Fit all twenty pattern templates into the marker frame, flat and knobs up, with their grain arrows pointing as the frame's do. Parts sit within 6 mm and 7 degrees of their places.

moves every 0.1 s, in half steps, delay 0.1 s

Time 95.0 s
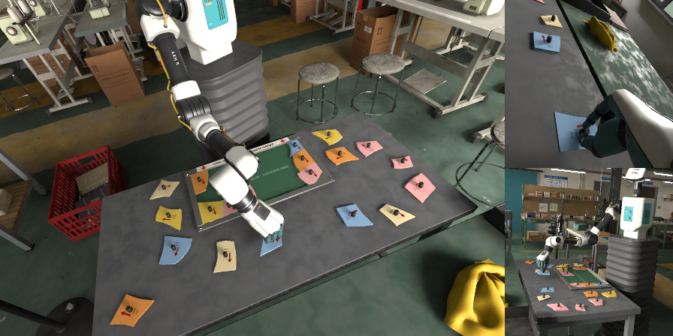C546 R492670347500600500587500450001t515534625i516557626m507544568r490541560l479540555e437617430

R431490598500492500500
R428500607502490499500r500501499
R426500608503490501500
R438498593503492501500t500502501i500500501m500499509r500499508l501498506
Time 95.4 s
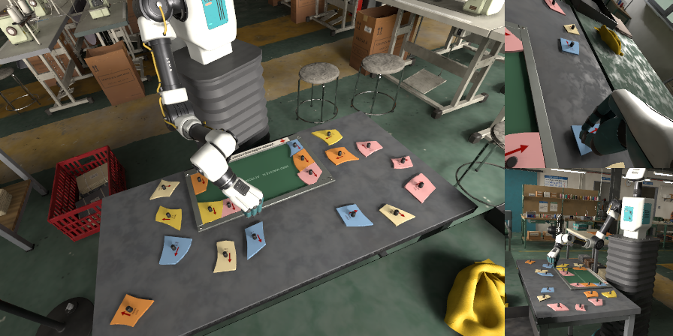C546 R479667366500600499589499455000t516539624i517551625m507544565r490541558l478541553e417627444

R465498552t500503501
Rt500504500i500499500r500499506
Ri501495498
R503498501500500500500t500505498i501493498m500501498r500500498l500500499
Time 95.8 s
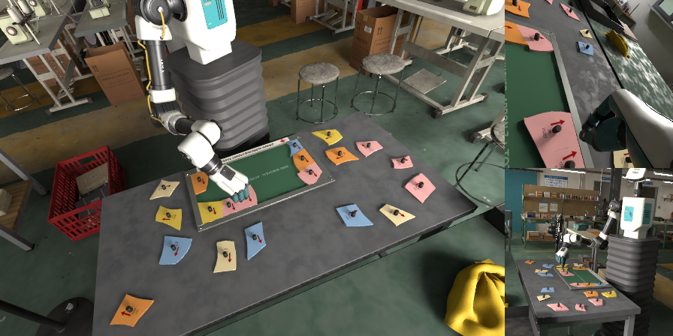C546 R470667378500600499591499458000t515540625i517553626m507543574r490540566l479539559e404629452

R504498492500496500500t500503499i500496499
R506498481500492500500t500494500i499506501m500500499r500500499
R515496461500484500500t500485500i499516501m500500502r500500501l500500501
R519498443500476500500t500484500i498518501r500500502
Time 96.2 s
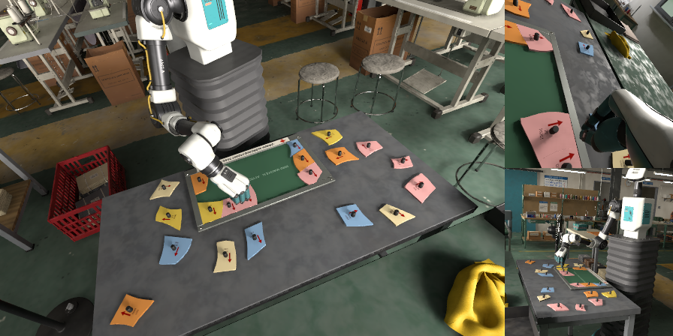C546 R471667376500600499592500461000t515539625i516552626m507544572r490540564l479539558e405628450

R526498424500468500500i499517500
R530500412500464500500i500507498
R529504415500466500500
R527514429500470500500
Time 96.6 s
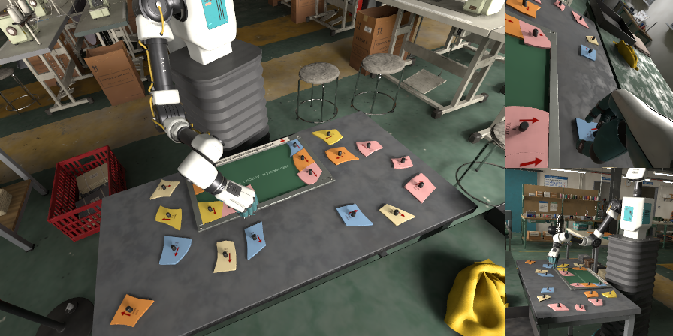C546 R475668364500600500597500477018t515524625i515570627m507544574r490540566l479539559e415622435

R518524449500476500500
R512528465498484501500
R506522484498492501500
hold
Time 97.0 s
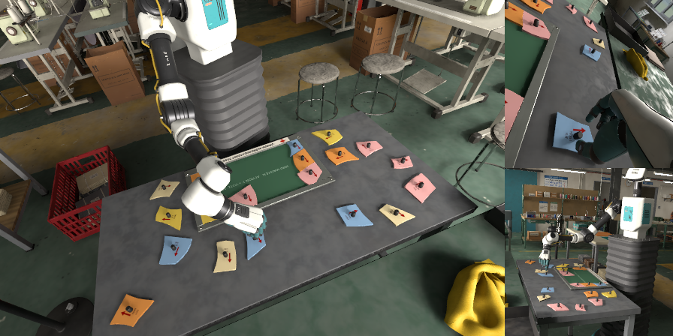C546 R480673349500600501600500498019t515523625i516570625m507544574r490540566l479539559e430611420

hold
hold
R498510504t500507499i499497500
R498520504
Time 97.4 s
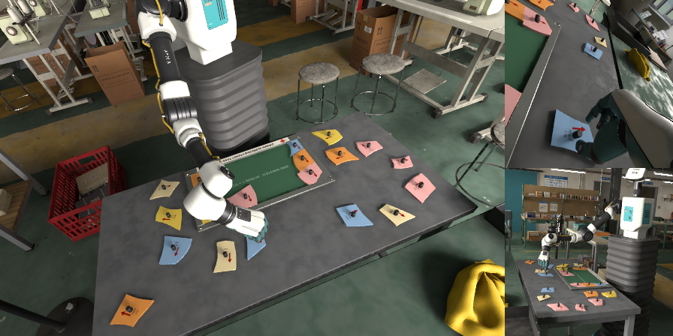C546 R480674348500600500600500499019t515523625i516570625m507544574r490540566l479539559e431609419

R498524504t500506500i500497501
R499518503t500504500i500496500
Rt500503500i500495500
R499500503t500504500i500494500
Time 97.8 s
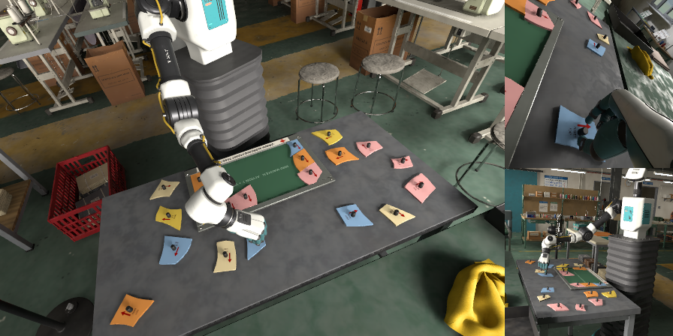C546 R480679348500600500600500499010t515530624i515567626m507544574r490540566l479539559e433608418

Rt500504500i501495500
Rt500504500i501495500
Rt500504500i501494500
R501494504t499500500i500496500
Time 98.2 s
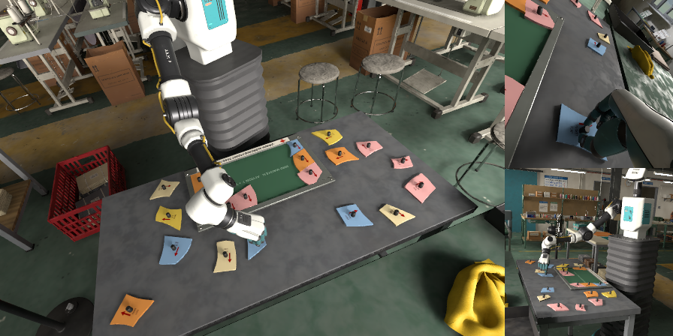C546 R480680348500600500600500499003t515534624i516561626m507544574r490540566l479539559e433608418

R501482504t500504498i500496498m500500499r500500499
R499470506t501507497i501494497m500500497r500500497l501500498
R491458516i501495498
R482454534t501508498i501493498m500500497r500500497l501500497
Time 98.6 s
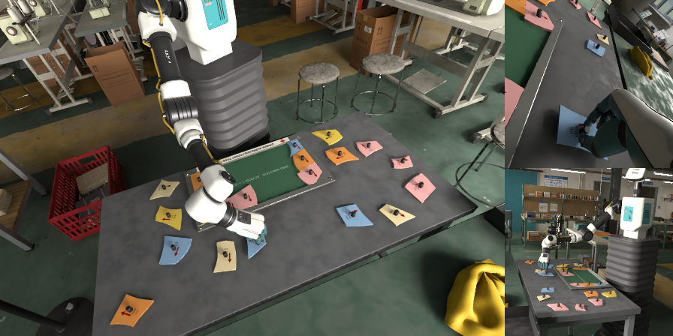C546 R480677349500600500600500499002t515535624i516559625m507544573r490540565l479539559e432609419

R471458556m500500497r500500497
R462462572500502500500m500500497r500500497l500500498
R452474590m500500497r500500497l500500498
R447488604500502500500
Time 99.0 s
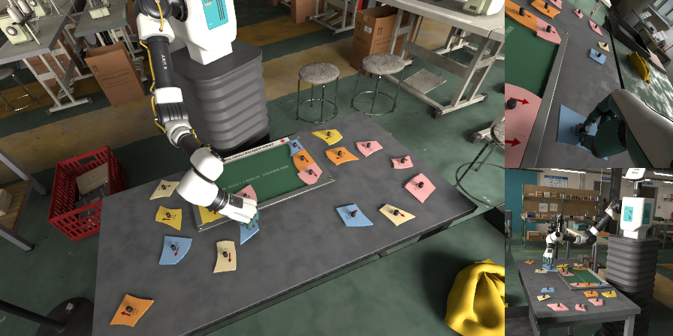C546 R474669358500600499600500498001t515535624i516559625m507544569r490540561l479539556e418618428

R443498611m500500497r500501498l500501498
R441500613502502499500
R441498613502502499500
R442498610502502499500r499501499l500501499
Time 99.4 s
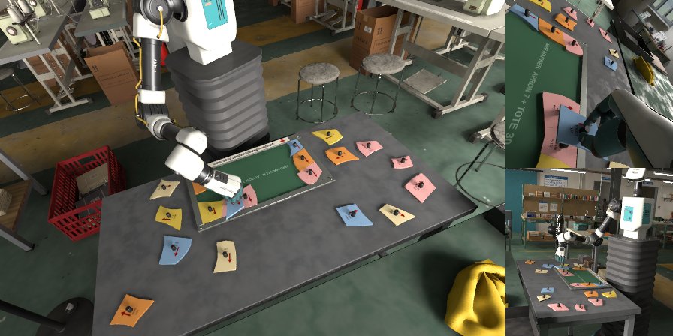C546 R462668380500600499600500497001t515536624i516559625m507544566r490541559l479540553e394623444

R442500610502502499500
R441500613503502501500
R449510600501502502500
R458522584
